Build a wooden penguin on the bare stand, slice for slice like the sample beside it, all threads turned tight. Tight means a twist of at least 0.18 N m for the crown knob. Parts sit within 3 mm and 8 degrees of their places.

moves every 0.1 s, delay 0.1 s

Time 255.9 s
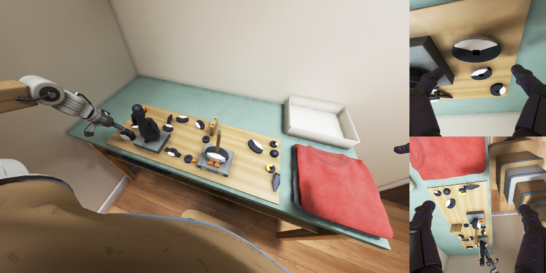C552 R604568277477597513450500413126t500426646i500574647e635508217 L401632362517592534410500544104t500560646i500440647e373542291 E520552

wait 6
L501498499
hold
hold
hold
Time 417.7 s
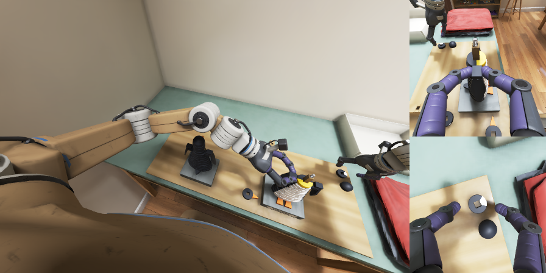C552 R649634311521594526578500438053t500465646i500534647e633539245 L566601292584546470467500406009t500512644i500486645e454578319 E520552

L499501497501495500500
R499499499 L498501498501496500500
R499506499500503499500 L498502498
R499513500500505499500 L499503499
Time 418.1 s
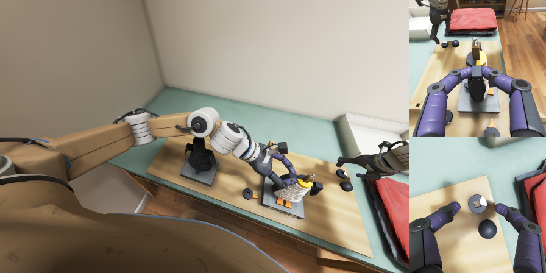C552 R650634311521594526578500438053t500465646i500534647e633539245 L567601291586546476472501404009t500512644i500486645e453580317 E520552

R499515500 L499503500
R499514500500502499500 L499504501500502500500
R498510499 L500505501500505500500t500472483i500542470
R499506499 L500506502500506500500
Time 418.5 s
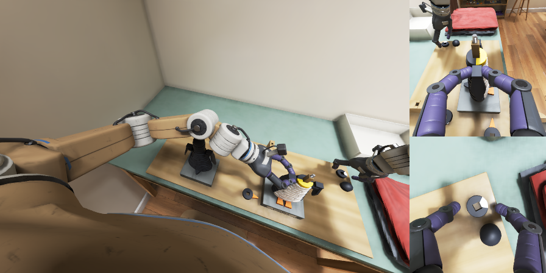C552 R650641311524594525575499434053t500465646i500534647e632543248 L567603291586545475472501404009t500512644i500486645e453581317 E520552

R499503499 L500506501
hold
hold
hold
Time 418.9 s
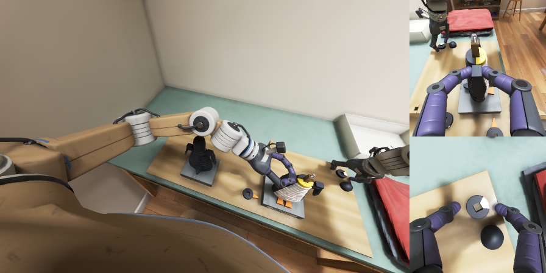C552 R650643311524594525575499434052t500465646i500534647e632545249 L567603292585544471467501406009t500512644i500487645e454580318 E520552

Rt500500501 L499501500
L499497500
L500494499501499501500e502494504
L499493498501498501500
L498494498500498500500
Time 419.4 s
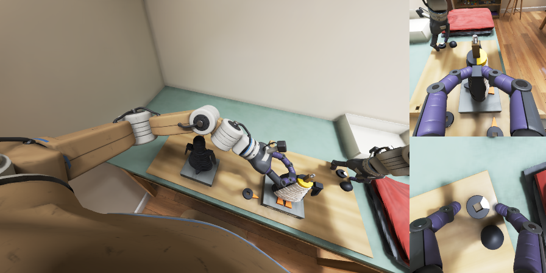C552 R650642311524594525575499434052t500466646i500534647e632544248 L567602292585545471467501405009t500512644i500487645e454578318 E520552

hold
Rt500499500 L499498499
hold
hold
hold
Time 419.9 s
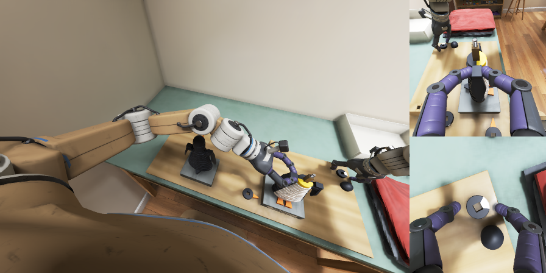C552 R650642311524594525575499434052t500465646i500534647e632544248 L567601291585545473469501405009t500512644i500487645e454578318 E520552

hold
L499499500
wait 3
L499499500501501500500
L499499501
L498499501501502501500
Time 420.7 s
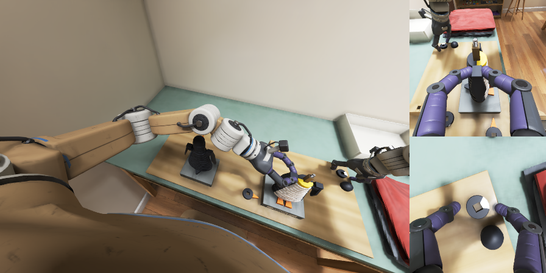C552 R650642311524594525575499434052t500465646i500534647e632544248 L567601292585545473469501405009t500512644i500487645e454578319 E520552

Rt500499501 L498500500
L499502499
L499503499
L499503500
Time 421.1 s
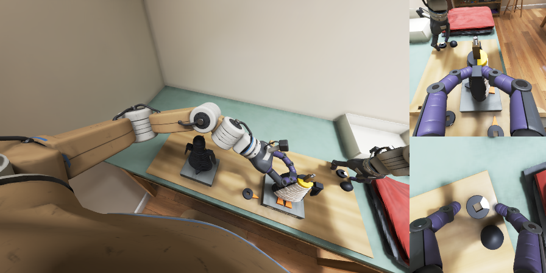C552 R650642311524594525575499434052t500465646i500534647e632544248 L567601292584546471467502406009t500512644i500487645e454577319 E520552

L499504500
Rt500498500 L499504499
L498503499
L498502499
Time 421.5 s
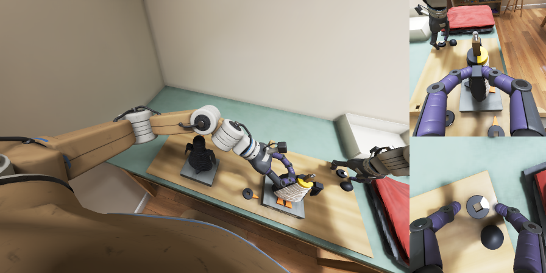C552 R650642311523594526575499434052t500466646i500534647e632544248 L567604292584546471467502406009t500512644i500487645e454578318 E520552

hold
hold
hold
Rt500511500i500488500 Lt500485493i500524488
Rt500512500 Lt500501500i500501500
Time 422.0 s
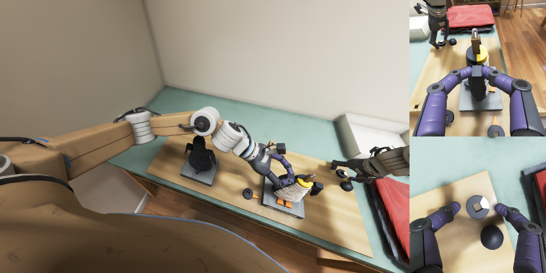C552 R650642311524594525575499434052t500465646i500534647e632544248 L567604292584546472467502406009t500512644i500486645e454579318 E520552

Rt500512500i500488500 Lt500502500i500498500
Rt500508498i500490497 Lt500503500i500496500
Rt500522492i500472488 Lt500506500i500493500
Rt500533485i500459477 Lt500509501i500492501
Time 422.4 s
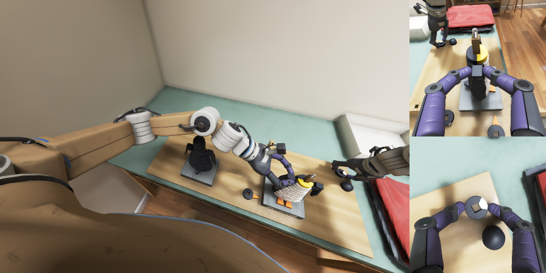C552 R649642311523594526575499434033t500473646i500522646e632544248 L567604292584546472467502406016t500516645i500483645e454579318 E520552

Rt500535483i500457474 Lt500507501i500495501
hold
R498494497 L494496501
R496484497 L486492504
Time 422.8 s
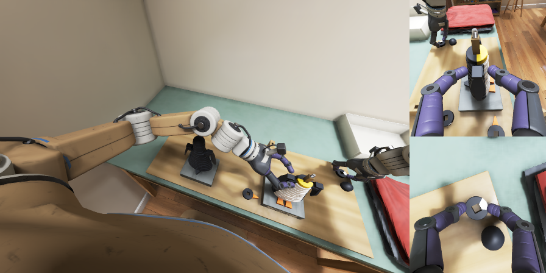C552 R649642311524594525575499434029t500475645i500521645e632544248 L567604292584546471467502406029t500523646i500477646e454579318 E520552

R488472496500505500500t500531486i500459477 L477486508501505502500
R476464493500513500500t500525490i500466484 L468481512503515505500
R464461491500521500500t500519494i500475490 L462479515506525510500
R457462489499527500500t500520493i500472488 L462479517508532513500
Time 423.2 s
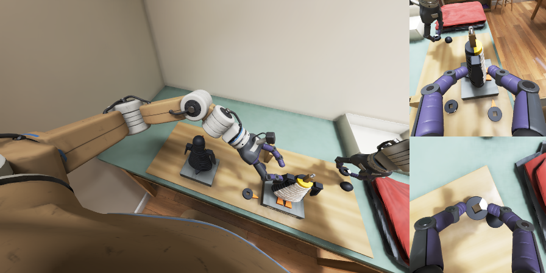C552 R643631309527594523566499425029t500475645i500521645e633539247 L556599296577551462454503411029t500523646i500477646e448573322 E520552

R453462488499531500500t500524491i500467485e478476529 L462477516511537514500
R454464487499533500500t500527489i500463482e470468533 L464477513512539513500e540416500
R455465486499535500500t500530487i500460478e464464533 L466478511514539511500e544409486
R454464486498536500500t500533484i500456473e459463530 L467478513516539509500e550414470
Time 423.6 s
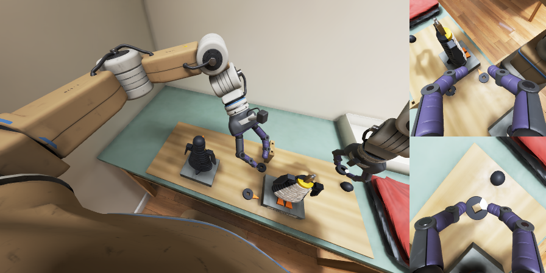C552 R625616303533594510527500404029t500475645i500521646e626528255 L540591301539570441415503447030t500523646i500477646e457544327 E520552

R454464487498537500500e456463526 L468479513518540506500
R455465487499536500500i500456474e456466520 L469481512519539503500
R454465487499536501500e457467513 L467484511519540501500
R453465487499535501500e458468508 L465487510519540499500
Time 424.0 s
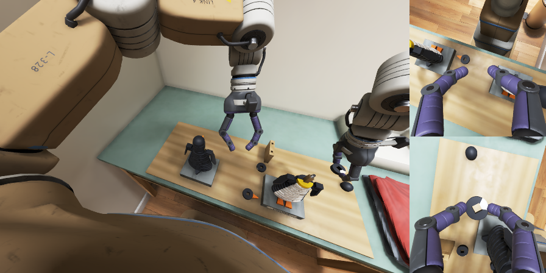C552 R606602298534594492476500403029t500476645i500522645e609512264 L526584307502587450400503502030t500523646i500477646e474514314 E520552

R453465487499533501500e459469503 L464489510518540496500
R453466487499530501500e462472499 L464490511517540493500
R456472487499526501500e467477497 L463492511516541491500
R462481488499520501500e475486498 L462493510514540489500
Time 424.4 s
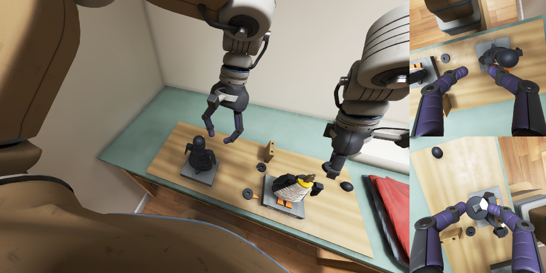C552 R587588292526594478435500424029t500476645i500522645e593498264 L511580313487597479419502558029t500523646i500477646e469498307 E520552

R472492490499513501500e483494501 L462495511512539487500
R483503494499506501500e491501504 L461496512510538485500
R491507497499502501500t500530487i500458477e495504505 L459497513507537485500
Rt500524491i500465483 L457499514505537484500
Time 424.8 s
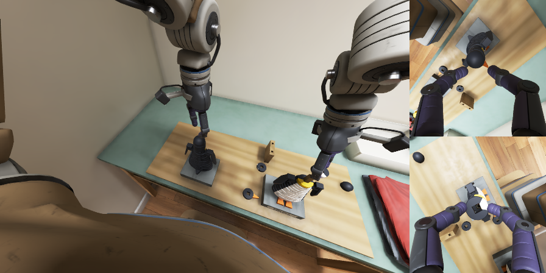C552 R577586289522594473424499435029t500476645i500522645e586494264 L495578319502600499465501594029t500523646i500477646e446488307 E520552

Rt500518494i500474489 L461499513502532486500
Rt500515496i500478492 L465499511501526489500e440524505
L473499509500519492500e457524505
L480499507500514495500e472518503
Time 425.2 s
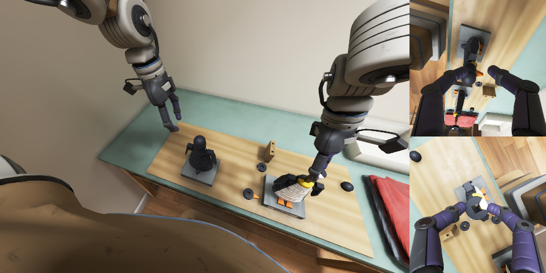C552 R577587289521594473424498435030t500475646i500521646e587495264 L480578324522598498507501600029t500523646i500477646e416493308 E520552

L489499503500508498500e486510501
L496499500
hold
hold
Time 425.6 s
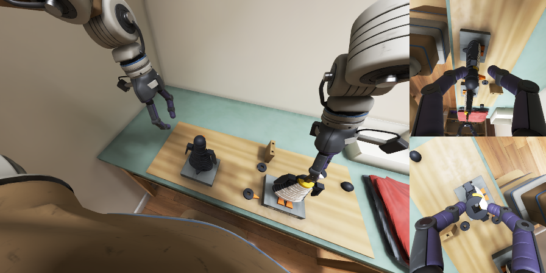C552 R577587289521594473424498435030t500475646i500522646e587495264 L476578326525597495518501598029t500523646i500477646e407499308 E520552

hold
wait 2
R503500498 L502498498
R503501498
hold
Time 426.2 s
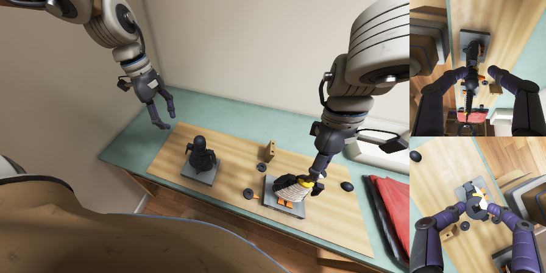C552 R577587289521594473424498435030t500475646i500522646e587495264 L476578326525597495517501598029t500523646i500477646e408499308 E520552

L501499498
hold
hold
R500500497501499498500
R500501496502498497500
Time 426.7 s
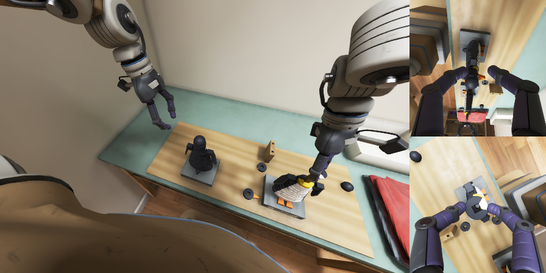C552 R577587289521594473424498435030t500475646i500522646e587495264 L476578326525597495517501598029t500523646i500477646e408499308 E520552

R499504497502499498500
R500508498501500499500
R501511498
R500511498
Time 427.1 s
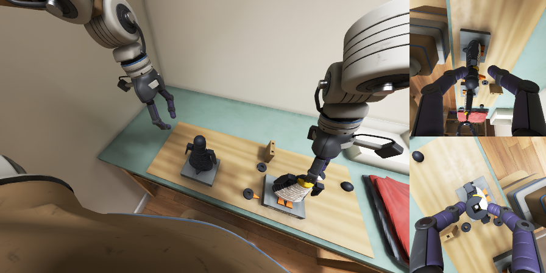C552 R577589288525594475425502434030t500475646i500522646e587495265 L476578326525597495517501598029t500523646i500477646e408499309 E520552

R500513498
R500516498
R501514499
R501510498
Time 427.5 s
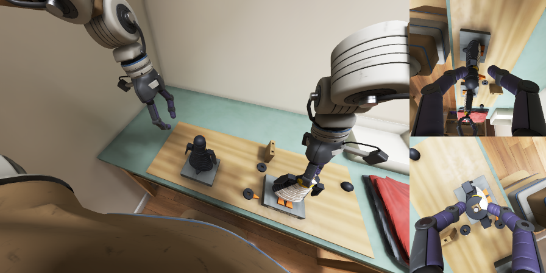C552 R577596288525594475425502434030t500475646i500522646e587499268 L476578326525597495517501598029t500523646i500477646e408499308 E520552

R501505498
hold
hold
hold
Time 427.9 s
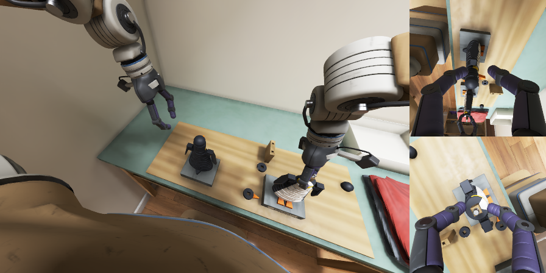C552 R577599288525594475425502434030t500475646i500522646e588501269 L476578326525597495517501598029t500523646i500477646e408499308 E520552

Rt500510497i500487496
Rt500502500i500498500
Rt500498500i500502500
Rt500496500i500503500
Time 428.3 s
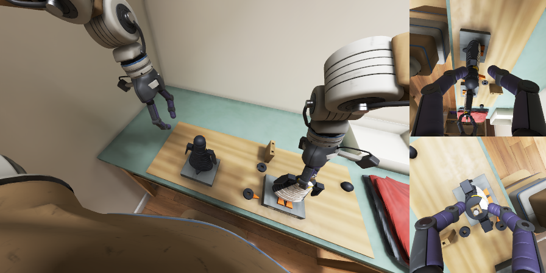C552 R577599288525594475425502434032t500474646i500523646e588501269 L476578326525597495517501598029t500523646i500477646e408499308 E520552

Rt500492500i500508500
R500499499t500488500i500514500
Rt500492500i500512500
Ri500507500
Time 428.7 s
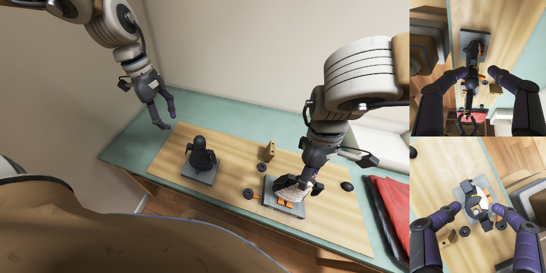C552 R577599288525594475425502434052t500464646i500532646e588501269 L476578326525597495517501598029t500523646i500477646e408499308 E520552

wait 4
R501498498
hold
R498497501
R492493507
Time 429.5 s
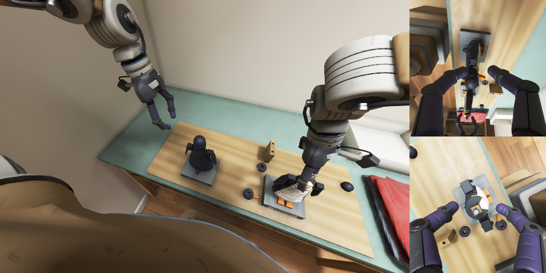C552 R577599288525594475425502434057t500462646i500536646e588501269 L476578326525597495517501598029t500523646i500477646e408499308 E520552

R485490513
R477490517501499501500
R470497517502496502500
R467512510504492504500
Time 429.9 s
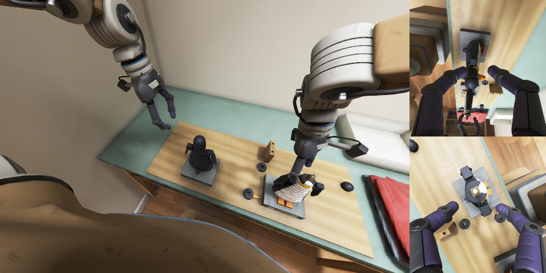C552 R571595294524594475425502434057t500462646i500536646e581501270 L476578326525597495517501598029t500523646i500477646e408499308 E520552

R468528501507488507500
R471540492509484511500e510516508
R473547487509481513500
R476548485508482514500
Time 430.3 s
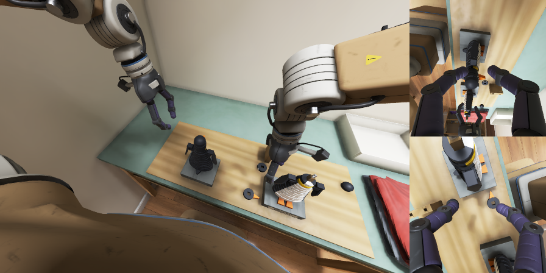C552 R557606296519597487438501422057t500462646i500536646e578506274 L477578326525597495517501598029t500523646i500477646e408499308 E520552

R479546485507484513500
R484541488505487510500
R490533491504491507500
R495523494502495504500
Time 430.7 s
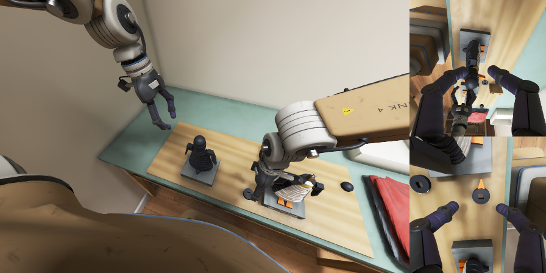C552 R547626291504600498458500409057t500462646i500536646e582519279 L476578326525597495517501598029t500523646i500477646e408499308 E520552

R498514497
R501506498501500501500
R501501498
hold
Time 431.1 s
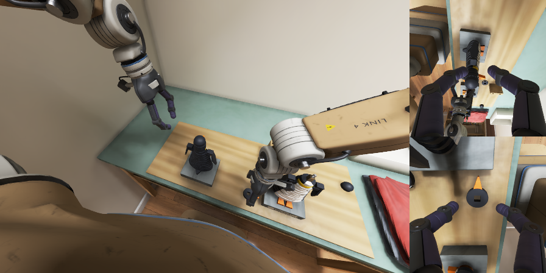C552 R546634290500600500462500408057t500462646i500536646e583525280 L476578326525597495517501598029t500523646i500477646e408499308 E520552

hold
R501507499
R501515500499500500500
R500516500
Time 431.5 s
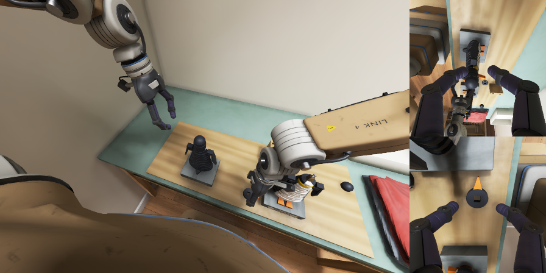C552 R546635290500600500461500408057t500462646i500536646e583526280 L476578326525597495517501598029t500523646i500477646e408499309 E520552

R501514499e504518502
R501510498e505516502
R501507498
R501503499
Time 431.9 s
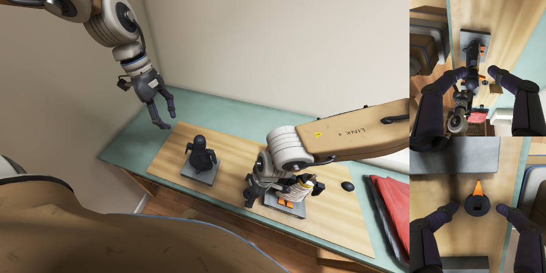C552 R546641290500600499461499408057t500462646i500536646e584533281 L476578326525597495517501598029t500523646i500477646e408499308 E520552

L500500498
hold
R500500499
Rt500506500i500494500
Rt500512500i500488500
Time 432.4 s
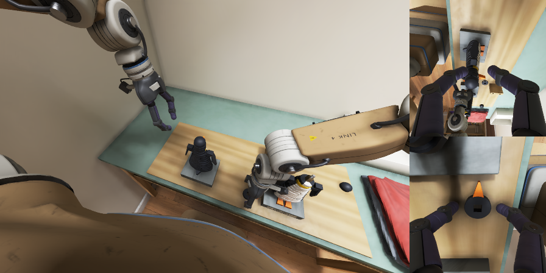C552 R546644290500600499461499408057t500463646i500536646e584535282 L476580326525597495517501598029t500523646i500477646e408499309 E520552

hold
Rt500505500i500496500
Rt500515496i500481495
R500501497499500501500t500528490i500464485
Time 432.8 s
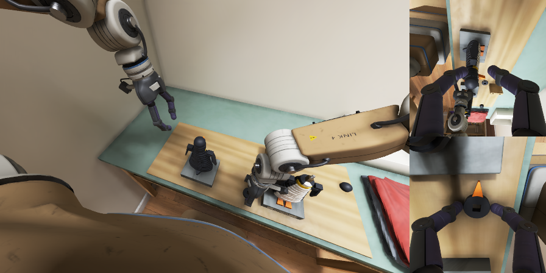C552 R546644290500600500461500408042t500469646i500527646e584535282 L476580326525597495517501598029t500523646i500477646e408499309 E520552

R500499497t500537484i500455475
R500490497
R500477498i500456475
R501463499
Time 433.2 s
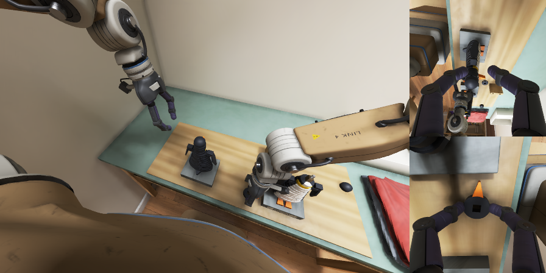C552 R546641290500600499461499408035t500473645i500524645e584534281 L476580326525597495517501598029t500523646i500477646e408499309 E520552

R502454498500502500500
R504447498500511500500
R506444498499522500500e513461484
R509447498499531500500e514464482
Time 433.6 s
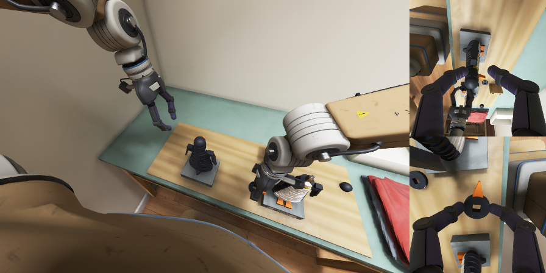C552 R547621290499600500451500413035t500473645i500524645e589521278 L476580326525597495517501598029t500523646i500477646e408499309 E520552

R512450498499536500500
R516452498499539500500
R519456498499540500500
R523459497499541500500
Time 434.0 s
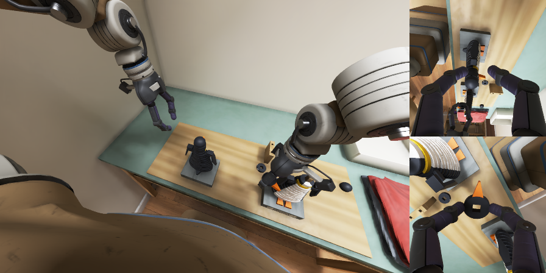C552 R553601290499600500414499449035t500473645i500524645e596507269 L476580326525597495517501598029t500523646i500477646e408499309 E520552

R527462497499540500500e521483475
R534469496499539500500e523487474
R539479496499535499500e524494476
R539491496500529499500e524501480
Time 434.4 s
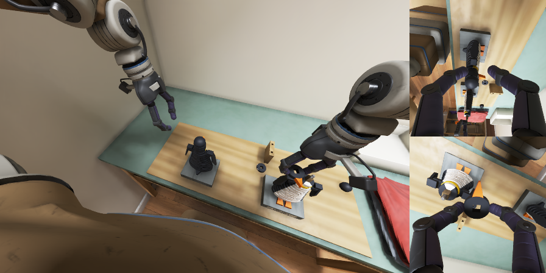C552 R565586289498600500400498505035t500473645i500524645e606500259 L476580326525597495517501598029t500523646i500477646e408499309 E520552

R533501496500522500500e520506486
R522507497500514500500
R511509498500507499500
R504507499
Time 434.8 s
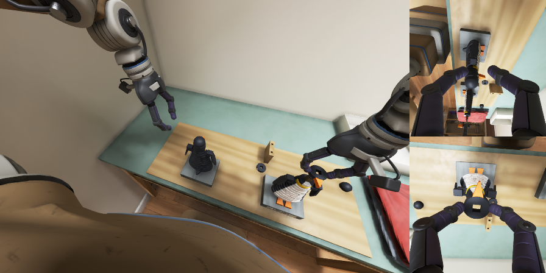C552 R577587288499600501405498532035t500473645i500524645e615501252 L476580326525597495517501598029t500523646i500477646e408499309 E520552

hold
R500499498
hold
hold
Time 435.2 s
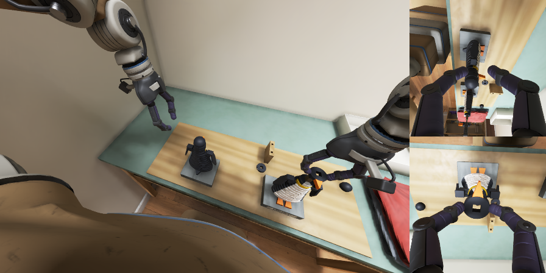C552 R578589288499600501406499533035t500473645i500524645e616502252 L476580326525597495517501598029t500523646i500477646e408499309 E520552

R499500500499498500500
R499500500499497500500
R499501500499497500500
R500502499499497500500
